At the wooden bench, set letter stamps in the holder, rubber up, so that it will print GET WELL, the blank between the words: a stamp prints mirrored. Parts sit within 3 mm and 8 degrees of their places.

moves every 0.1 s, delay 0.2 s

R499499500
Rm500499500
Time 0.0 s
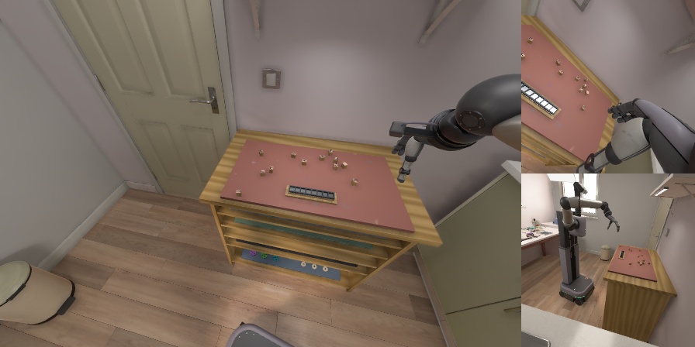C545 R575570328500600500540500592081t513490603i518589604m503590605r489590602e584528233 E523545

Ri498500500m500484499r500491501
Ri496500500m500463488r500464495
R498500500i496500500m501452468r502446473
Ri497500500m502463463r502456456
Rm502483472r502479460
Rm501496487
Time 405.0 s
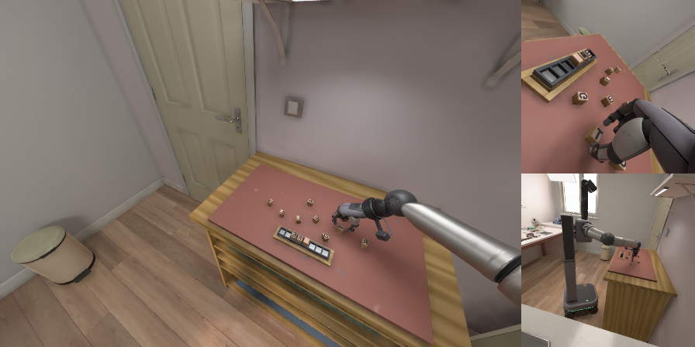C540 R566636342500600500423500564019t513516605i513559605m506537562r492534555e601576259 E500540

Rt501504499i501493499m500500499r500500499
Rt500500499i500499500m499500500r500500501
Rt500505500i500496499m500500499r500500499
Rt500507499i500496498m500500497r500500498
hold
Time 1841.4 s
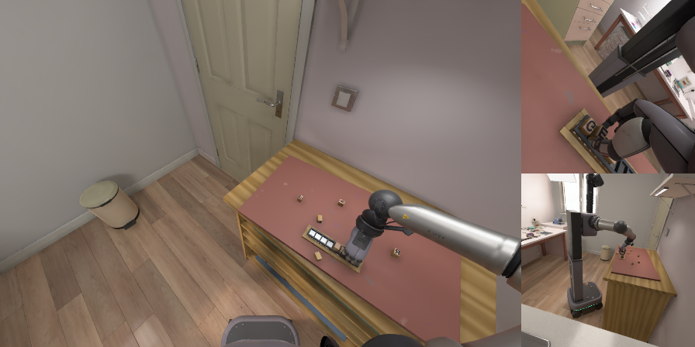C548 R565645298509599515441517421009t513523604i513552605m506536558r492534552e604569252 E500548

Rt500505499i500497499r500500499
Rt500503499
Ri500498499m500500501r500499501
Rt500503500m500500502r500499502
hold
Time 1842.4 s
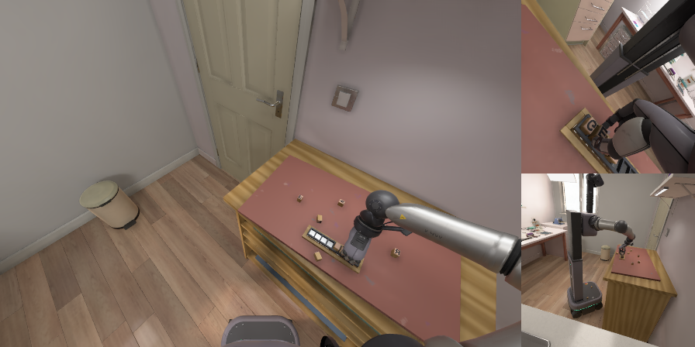C548 R565645298512598515442519421007t513525604i513552605m506536558r492534552e603569253 E500548

Rt502517494r500500498
R499501500t502516495i503485495m500500498
R499501500t501515495i502487495m500501498r500501498
R499501500t501514496i502488496
Rt501513496i501489496
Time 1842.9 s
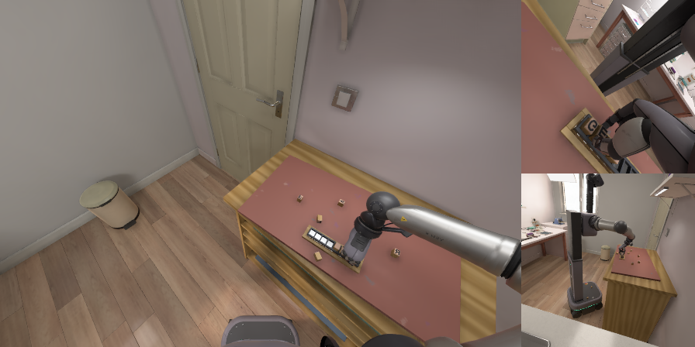C548 R565646298512598516441520422007t513525604i513552605m506537555r492535549e604569252 E500548

Rr500501499
Ri501490497m500500499
Ri502489497
Rt501514496i502488496
hold
R499501499
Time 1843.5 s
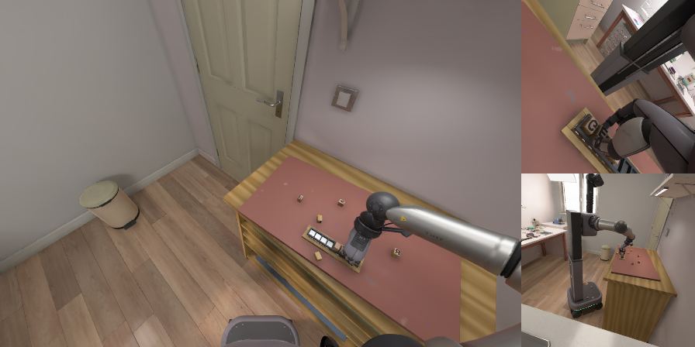C548 R565646298512598516441520422008t513525604i513552605m506537553r492536547e604569252 E500548

R498502499i502489496
hold
R499502499499500501500
R500502500496500503500t501516495i502488496
R500502501493500506500t501518494i502487496
R501502502490500507500t501519494
R502502503489500508500
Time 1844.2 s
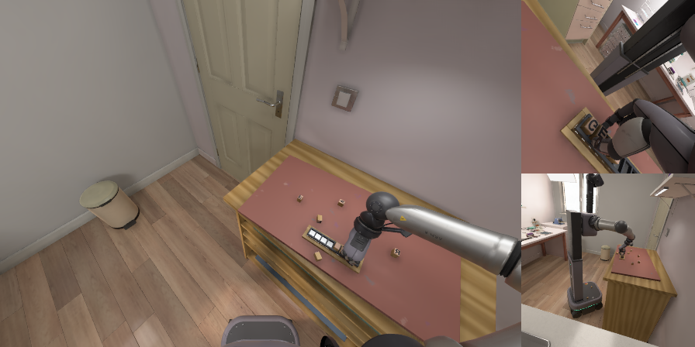C548 R565646298511598515441518421008t513524605i514551605m506537553r492536547e603569253 E500548

R501502502490500507500t501517494
R500502502493500505500t502516495i501489496
R500502501496500503500t502514496i501490497
hold
Ri501490497
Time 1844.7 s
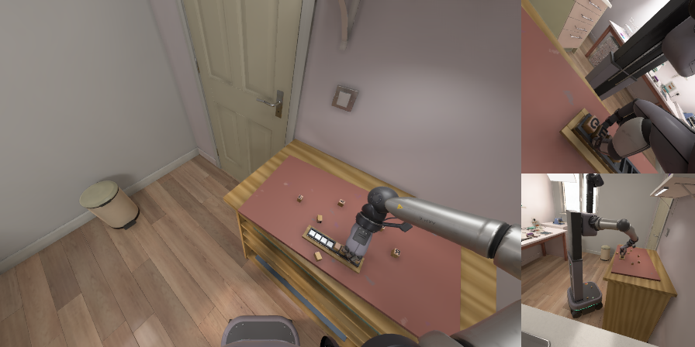C548 R566647299501600502440502420008t513524604i514551605m506537553r492536547e601566260 E500548

Rt502513496
Ri501491497
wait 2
Rt502515495i502488496
Rt502517494i502486495
Rt502518494i502485495
Rt502519494
R499501499t501510497i501491497
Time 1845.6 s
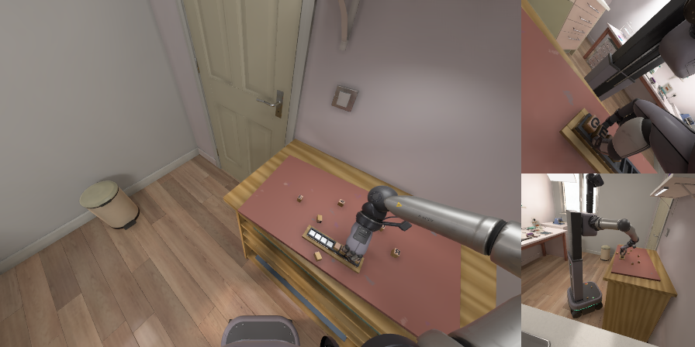C548 R566647299499600500440500420007t513525604i514552605m506537552r492536547e601566261 E500548

Rt500501500i500499500
R499500499t500499500i500501500
Rt500498500i500503500
R499499500t500497500i500504500
hold
Ri500503500
Ri500502500m500499505r500499504
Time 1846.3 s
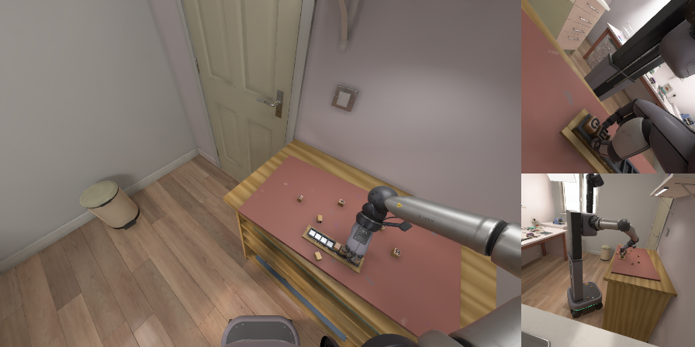C548 R566647299499600500440500420012t513521604i513555605m506537552r492536547e601566260 E500548

Ri500502500m499500506
Rm499501506r500499504
Rm500500505r500499504
Rm500500502r500499504
Rm500500502r500499504
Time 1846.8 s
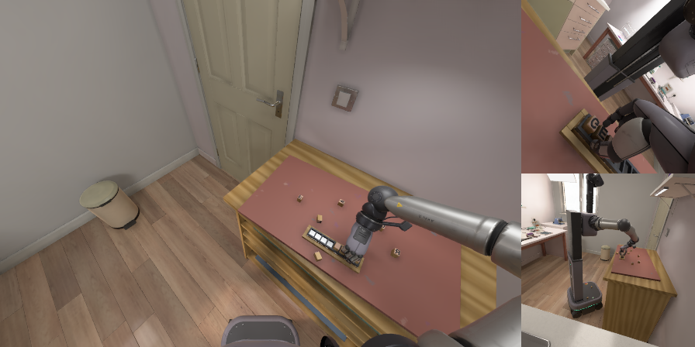C548 R566646299499600500440500420015t513520604i513558605m505537558r492535551e601566260 E500548

Rm500500502
hold
Rt500497500i500503500
Rt500493500i500507500
R499499500
hold
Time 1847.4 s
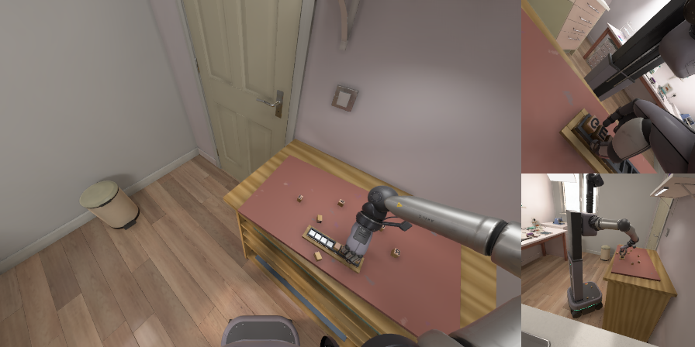C548 R566646299499600500440500420017t513519604i513560605m505537562r492534555e601566260 E500548

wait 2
R499499499
R499497499
R499495499
R499492500
R499490500
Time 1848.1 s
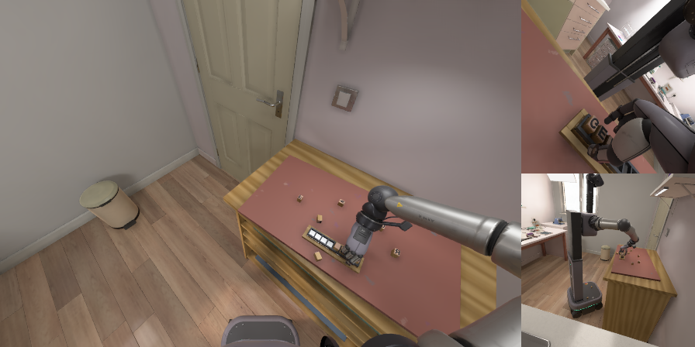C548 R566646299499600500440500420025t512513604i513565605m505537562r492534555e601566260 E500548

R499486500
R499482500
R499481500
R499481499
R499486499
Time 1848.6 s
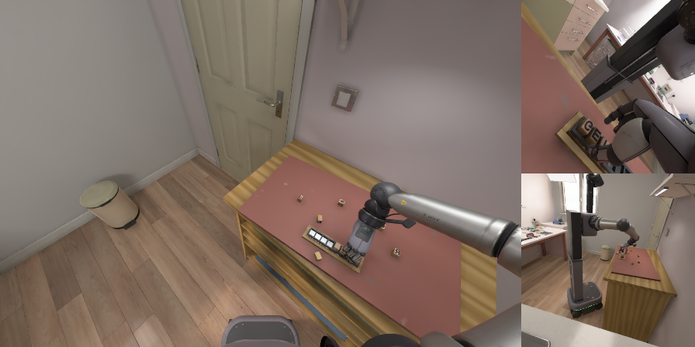C548 R566642299500600500440500420025t512513604i513565605m505537562r492534555e602566258 E500548

hold
hold
hold
hold
hold
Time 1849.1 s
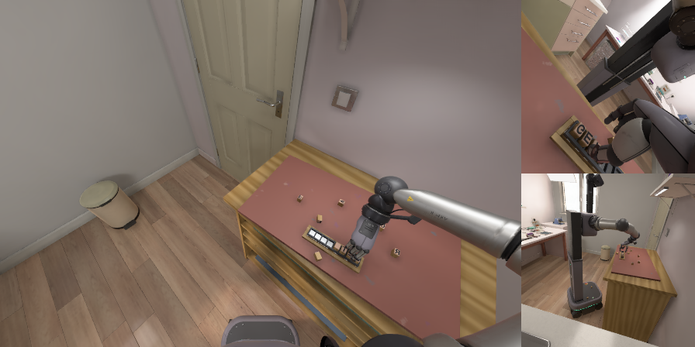C548 R566637298499600500440500420025t512513604i513565605m505537562r492534555e602566256 E500548

R493499500500504500500
R487499500500510500500
R478499501500517500500
R470500501500523500500
R464503500500528500500
R461507500500530500500
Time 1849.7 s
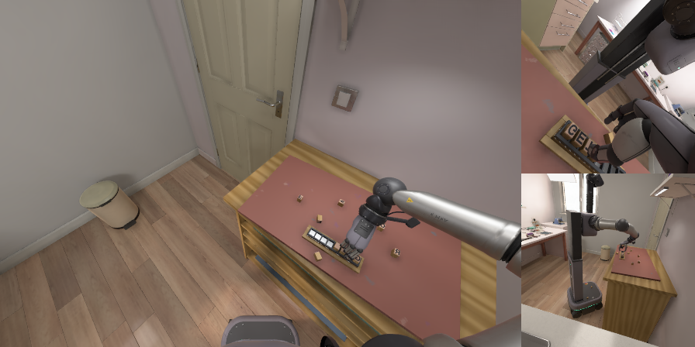C548 R561637299500600500430500428025t512513604i513565605m505537562r492534555e602566255 E500548

R462512500500530500500e503509494
R464515500500528500500
R470515501500524500500
R477512501500518501500
R486508500500511501500
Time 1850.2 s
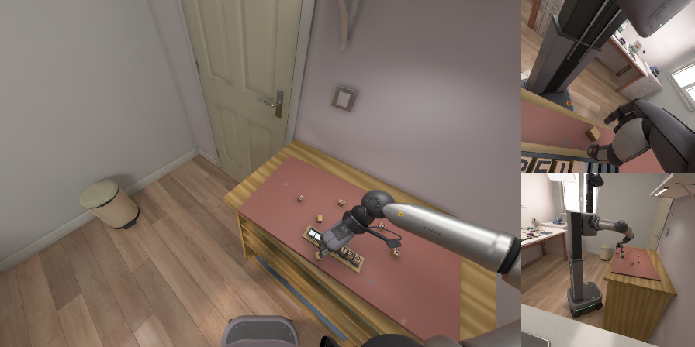C548 R546641299501600500407501463025t512513604i513565605m505537562r492534555e603568254 E500548

hold
hold
hold
hold
hold
hold
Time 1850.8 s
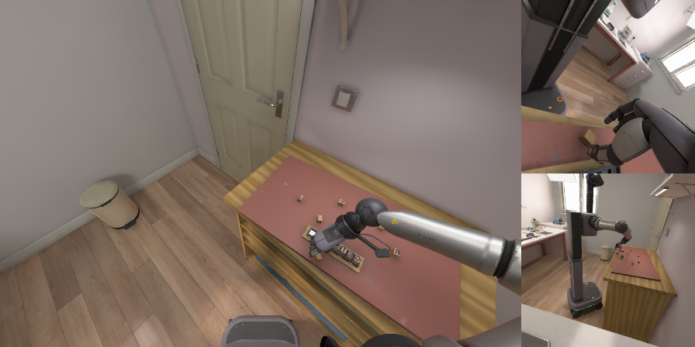C548 R542644299500600500403500475025t513513604i513565605m505537562r492534555e603569254 E500548

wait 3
R499506500t500508500i500493500
R499513500t500512500i500488500
R499517500t500512500i500488500
R499518500t500503500i500498500
R499515500t501507498i501494498m500500498r500500498
R499511500t500501500i500499500m500500501r500499500
R499507500t500502499i500495499m500499500r500500499
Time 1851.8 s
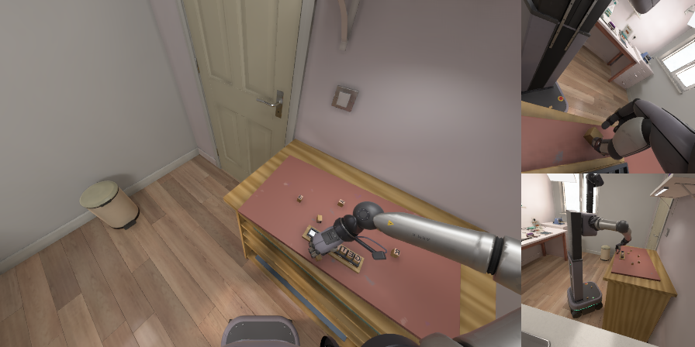C548 R542649299500600500403500475009t513524604i513554605m505537562r492534555e602569257 E500548

Rt500503499i500494499m500500498r500500498
Rm500500497
Rt501504499m500500497r500500498
Rm500500497r500500498
Rt500504499r500500498
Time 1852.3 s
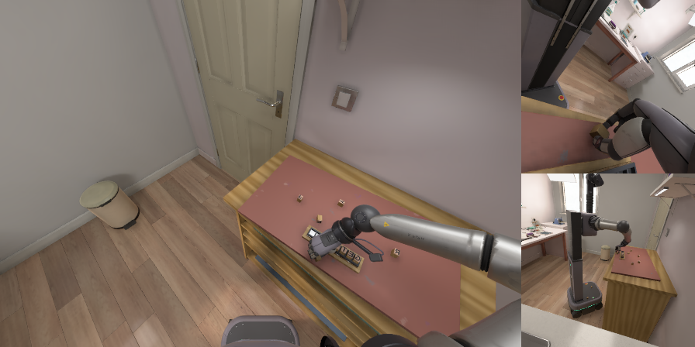C548 R542652299500600500403500475005t513526603i513551605m506537560r492534553e602569259 E500548

Rm500500497r500500498
Rr500500498
R499498500
R499494500m500501498r500501498
R499488499
R499481499
R499476499
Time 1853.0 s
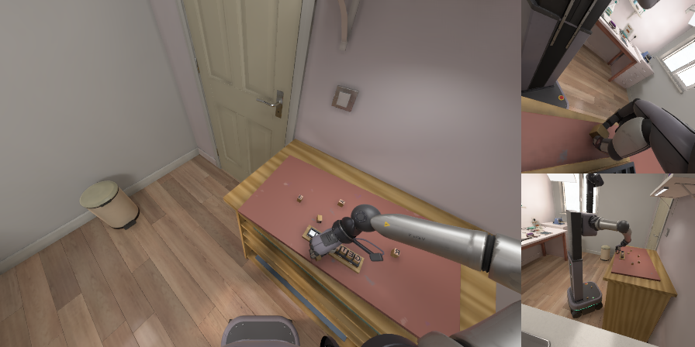C548 R542651299500600500403500475005t513526603i513551605m506537555r492534549e602569259 E500548

R499474500
R502474502500502499500
R508475507500506500500
R517479513500512500500
R526484520500518500500
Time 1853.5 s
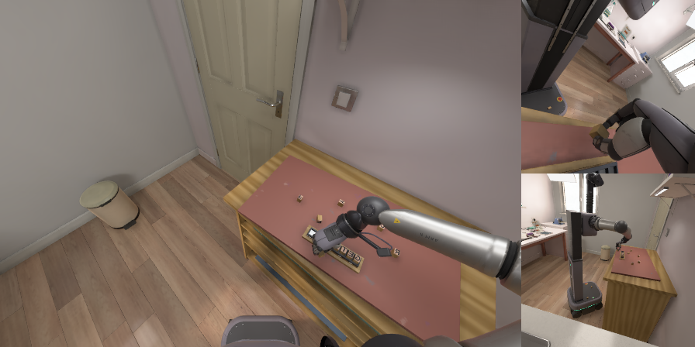C548 R542641300500600500403500476006t513526603i513551605m506538554r492535548e603569253 E500548

R533490526500524500500
R539495531500528500500
R542500533500530500500
R544506534500531500500
R543511533500530499500
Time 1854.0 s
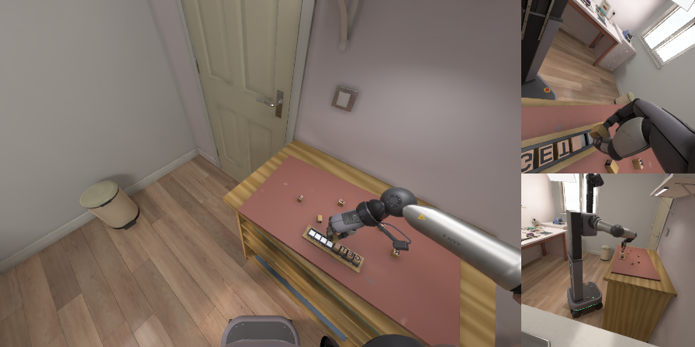C548 R555636309500600500400500507006t513526603i513551605m506538554r492535548e605575245 E500548

R540517531500529499500
R534518527500524499500
R527517521500519500500
R518512514500513499500
R509507507
